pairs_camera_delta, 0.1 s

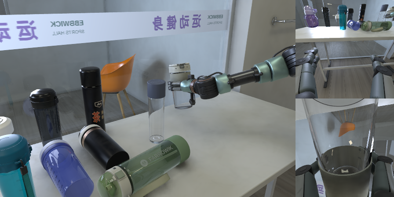R 148 -69 1064, -32 -12 94, -94 16 -30, 67, tips 0 -43 144, 12 40 146, -12 41 146. L -75 419 178, -44 -15 88, 90 -14 42, 126, tips 0 75 145, 12 -74 147, -12 -74 147. Camera 471, -2 -93 -37

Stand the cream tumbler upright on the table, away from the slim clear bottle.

R: position x=+12 y=-7 z=+10 rotation rx=+7.3 ry=-0.5 rz=+4.9 grip=-15 thumb thumb_x=+0 thumb_y=+26 thumb_z=-4 index index_x=+0 index_y=-26 index_z=-6 middle middle_x=+0 middle_y=-27 middle_z=-5 | L: position x=+0 y=+0 z=+0 rotation rx=+0.1 ry=+0.0 rz=+0.1
